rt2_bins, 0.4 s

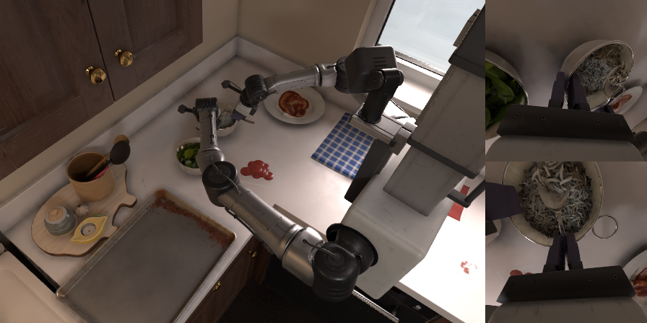R 651 -175 1002, 36 9 -93, 35 -94 4, 9. L 700 -72 979, 23 -32 -92, 17 -92 36, 10. Base. Camera 40 642 1996, 35 -51 -78, -77 -64 7

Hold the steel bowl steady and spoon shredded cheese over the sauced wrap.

0 122 130 134 147 105 126 254 128 128 128 128 128 128 231 128 128 128
